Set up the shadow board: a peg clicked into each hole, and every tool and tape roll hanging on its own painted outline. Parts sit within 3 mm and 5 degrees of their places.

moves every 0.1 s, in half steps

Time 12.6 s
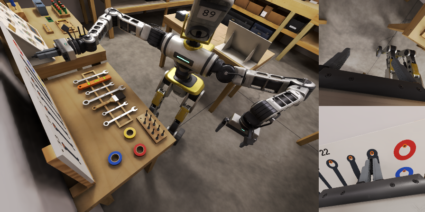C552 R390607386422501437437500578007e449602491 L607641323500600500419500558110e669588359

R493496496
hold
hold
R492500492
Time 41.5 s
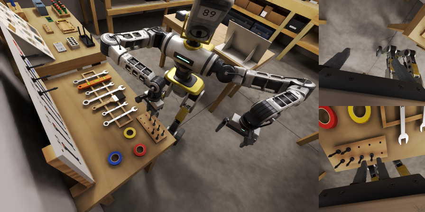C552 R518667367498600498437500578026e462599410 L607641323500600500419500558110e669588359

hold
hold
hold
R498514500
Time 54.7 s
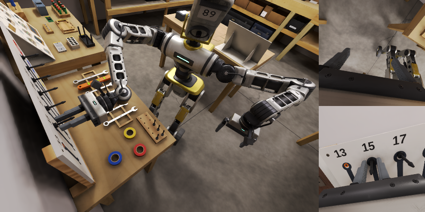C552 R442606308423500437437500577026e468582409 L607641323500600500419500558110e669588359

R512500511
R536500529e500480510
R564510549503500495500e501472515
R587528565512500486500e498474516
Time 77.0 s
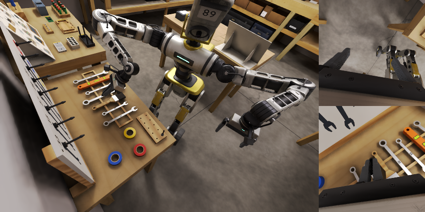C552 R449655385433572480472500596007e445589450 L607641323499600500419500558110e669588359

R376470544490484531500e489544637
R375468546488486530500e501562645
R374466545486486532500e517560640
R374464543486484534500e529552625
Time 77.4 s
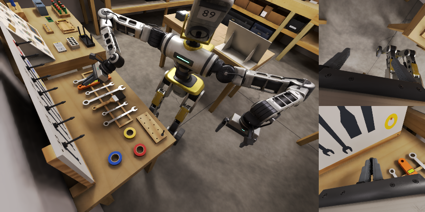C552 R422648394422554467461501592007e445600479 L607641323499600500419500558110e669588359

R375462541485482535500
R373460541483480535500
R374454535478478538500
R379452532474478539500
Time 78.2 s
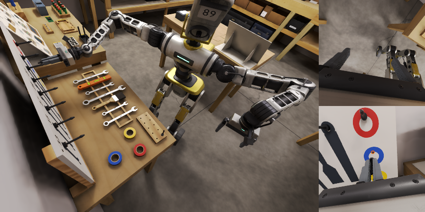C552 R375632407422502438438500578007e453608499 L607641323500600500419500558110e669588359

R473494485
hold
R499498498
hold
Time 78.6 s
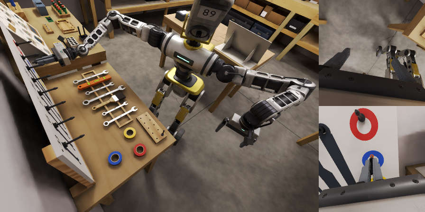C552 R371631405423501437437500577007e452607497 L607641323500600500419500558110e669588359

hold
R495500495
R488498489
R483498486
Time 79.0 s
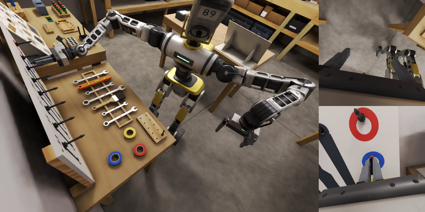C552 R370631403423500437437500577007e451607495 L607641323500600500419500558110e669588359

R481500485
R478500482
R472500479
R474500479
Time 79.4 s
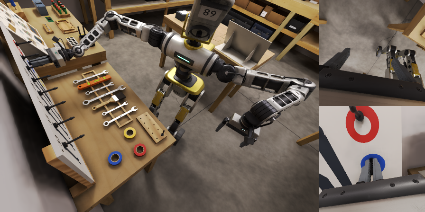C552 R366631401423500437437500577007e449606491 L607641323499600500419500558110e669588359

hold
R490500491
R500500498
R504498501
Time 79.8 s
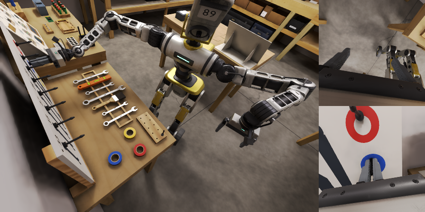C552 R367631401422500437437500578007e449606491 L607641323500600500419500558110e669588359

R504498501
hold
R502498499500500502500
hold
hold
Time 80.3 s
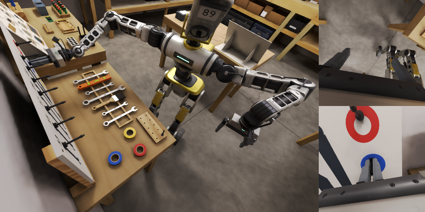C552 R367631401422500437437500578007e449606491 L607641323500600500419500558110e669588359

R504498501500500500519
hold
hold
hold
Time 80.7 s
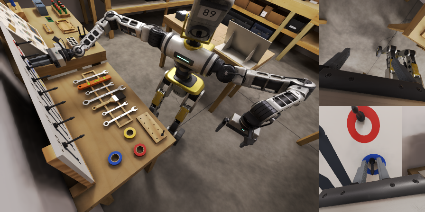C552 R367631401422500437437500578026e449606491 L607641323500600500419500558110e669588359

hold
R515502514
R539502532
R567498537
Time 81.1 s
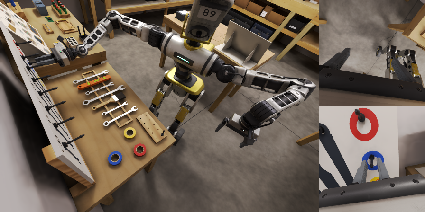C552 R373631406422500437437500578026e451607496 L607641323500600500419500558110e669588359

R589496530
R606498504500500498500
R619502476503502497500
R625510454509506490500
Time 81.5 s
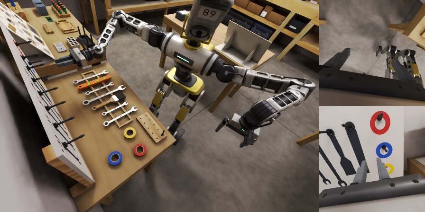C552 R396631405421503438438500579026e458609506 L607641323500600500419500558110e669588359

R624520446513512481500
R623532444519516472500
R623540446523518466500e442478393 Le500502500
R622542448524520463500
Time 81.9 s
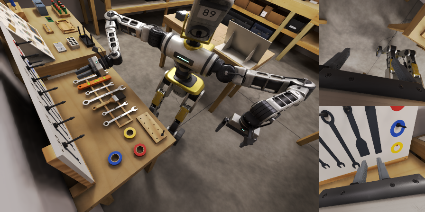C552 R422638394418528450448501586026e449606492 L607641323500600500419500558110e669588359

R622538448521522464500
R624540446519520464500
R626536447517520465500
R626532447515520465500e513486328
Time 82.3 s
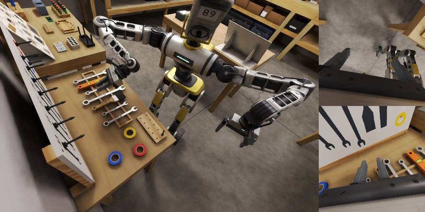C552 R449646383423554468462500592026e442601456 L607641323500600500419500558110e669588359

R627532445515518465500e533472339
R627532445513518464500e553456352
R628530447511518464500e567444370
R628528447510518461500e577446389
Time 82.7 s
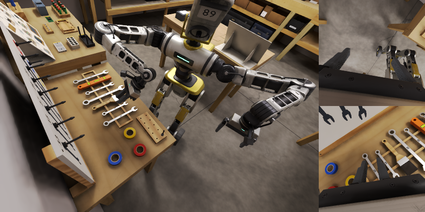C552 R476652371436575483475500597026e453593424 L607641323500600500419500558110e669588359

R628528447510520461500e573478405
R629528445508520461500e566514417
R631530444506518460500e561534428
R631530444504520458500
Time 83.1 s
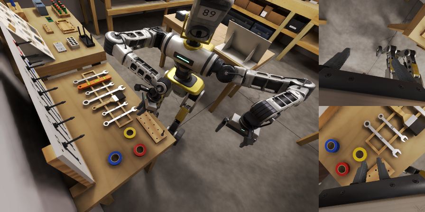C552 R504658359459591496490500599026e468593405 L607641323500600500419500558110e669588359

R631528444503520455500
R630528441499522452500
R627530443497522452500
R603532451497518460500
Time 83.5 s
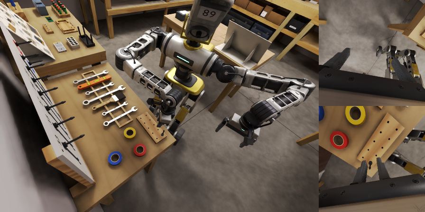C552 R532664347491600501506500600026e481604395 L607641323500600500419500558110e669588359

R568534465498512473500
R533524481498506485500
R510510492
hold
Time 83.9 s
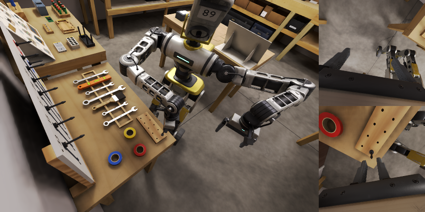C552 R538668344500600500511500599026e485610393 L607641323500600500419500558110e669588359

hold
R498516501
R498532501
R498552500
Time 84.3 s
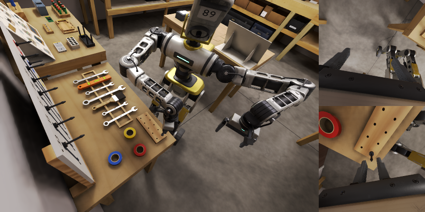C552 R538673344500600500510500599026e485612393 L607641323500600500419500558110e669588359

R500564500
R500558500
R500542500
R500524500
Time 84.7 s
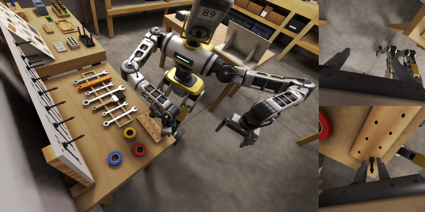C552 R538684344500600500510500599026e486618393 L607641323500600500419500558110e669588359

R502512500500500500474
R500504500
hold
hold
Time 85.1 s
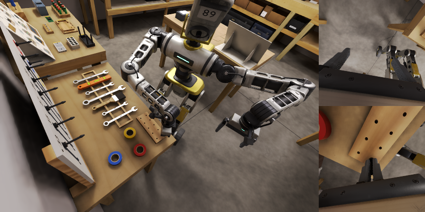C552 R538685344500600500510500599007e486619393 L607641323500600500419500558110e669588359

R500496500
R498478500500500502500
R491458504499498504500
R458452521501494513500
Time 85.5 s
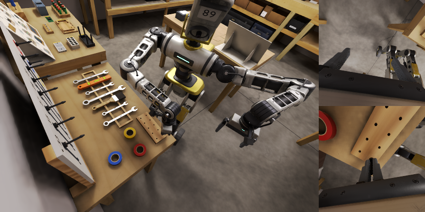C552 R536679345498600500509501600007e485616393 L607641323499600500419500558110e669588359

R420454540503490521500
R390464553503486532500e436452534
R375474558501482537500e435452540
R366482558501480539500e437454546
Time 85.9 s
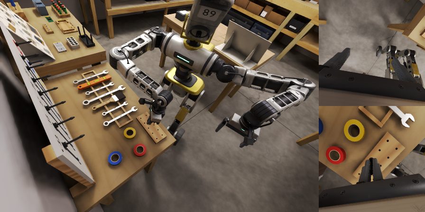C552 R512672356475597498498501600007e473607400 L607641323499600500419500558110e669588359

R364486557499482537500e437460555
R366488558498484534500
R366490558498484534500
R369490556498484533500
